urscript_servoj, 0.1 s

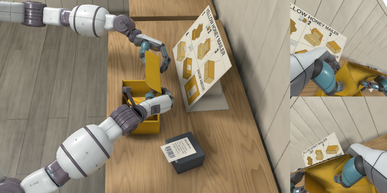R joints 59 47 -21 93 67 -36 59, 883 -301 170, 36 83 -42, 92 -40 1, 5, tips 22 42 153, 30 68 155, 5 69 154. L joints 90 17 -59 64 101 -36 25, 920 -164 168, -23 -88 -42, -97 25 -1, 35, tips 20 -30 153, 30 -85 155, 6 -85 154. Torso joints 407. Base. Camera 476 -1179 1197, 25 63 -74, 94 -35 2
servoj([1.0261, 0.8142, -0.3704, 1.6316, 1.1781, -0.6253, 1.0283]) # right
rq_move(243) # right
set_thumb([0.022, 0.042, 0.153]) # right
set_index([0.030, 0.068, 0.155]) # right
set_middle([0.005, 0.069, 0.154]) # right
servoj([1.5781, 0.2884, -1.0225, 1.1242, 1.7576, -0.6351, 0.4443]) # left
rq_move(181) # left
set_thumb([0.020, -0.030, 0.153]) # left
set_index([0.030, -0.085, 0.155]) # left
set_middle([0.006, -0.085, 0.154]) # left
set_torso([0.407])
set_base([0.000, 0.000, 0.0000])

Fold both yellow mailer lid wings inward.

servoj([1.0264, 0.8140, -0.3709, 1.6313, 1.1801, -0.6255, 1.0267]) # right
rq_move(255) # right
set_thumb([0.023, 0.050, 0.151]) # right
set_index([0.030, 0.062, 0.152]) # right
set_middle([0.006, 0.065, 0.153]) # right
servoj([1.5791, 0.2754, -1.0335, 1.1286, 1.7366, -0.6192, 0.4700]) # left
rq_move(172) # left
set_thumb([0.022, -0.027, 0.153]) # left
set_index([0.030, -0.086, 0.155]) # left
set_middle([0.006, -0.086, 0.154]) # left
set_base([0.000, 0.000, -0.0002])
